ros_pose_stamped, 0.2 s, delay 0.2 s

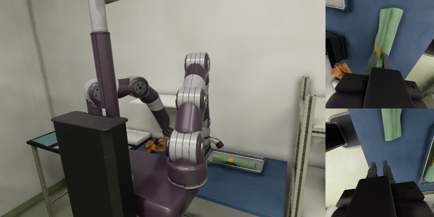R 359 -130 929, 1 -1 -100, 100 0 1, 21. L 409 38 889, 31 1 -95, -95 -1 -31, 20. Base. Camera -503 -461 1480, 82 51 -27, 51 -86 -6
right_pose: {position: {x: 0.3591, y: -0.1302, z: 0.9286}, orientation: {x: 0.707, y: 0.707, z: 0.001, w: 0.005}}
right_gripper: {position: 0.0207}
left_pose: {position: {x: 0.4090, y: 0.0376, z: 0.8894}, orientation: {x: -0.704, y: 0.693, z: -0.107, w: 0.111}}
left_gripper: {position: 0.0200}
base: {forward: 0.0000, left: 0.0000, turn_left: 0.000}

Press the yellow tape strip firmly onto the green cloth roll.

right_pose: {position: {x: 0.3590, y: -0.1303, z: 0.9286}, orientation: {x: 0.707, y: 0.707, z: 0.001, w: 0.004}}
left_pose: {position: {x: 0.4112, y: 0.0370, z: 0.8829}, orientation: {x: -0.704, y: 0.693, z: -0.111, w: 0.113}}
left_gripper: {position: 0.0170}
base: {forward: 0.0000, left: 0.0001, turn_left: 0.000}
